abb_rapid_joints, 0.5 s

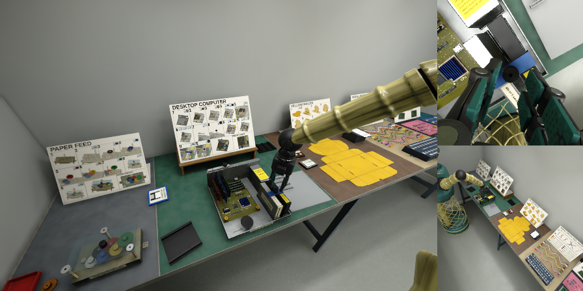R joints 151 41 7 125 -64 -44 81, 577 -361 173, 0 0 -100, -66 -75 0, 33. Torso joints 720. Base. Head -10 35. Camera 137 -16 726, 81 -14 -57, -17 -98 0
MoveAbsJ [151.2,41.0,6.8,125.1,-63.8,-44.5,81.1], vmax, fine, tool0;
g_MoveTo 32.5;
Set_torso [720.5];
Set_base [0.0,0.0,0.0];
Set_head [-10.0,35.1];

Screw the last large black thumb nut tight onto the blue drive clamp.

MoveAbsJ [157.2,42.2,8.0,124.8,-59.4,-50.8,78.1], vmax, fine, tool0;
g_MoveTo 79.9;
Set_torso [721.7];
Set_head [-9.9,35.0];
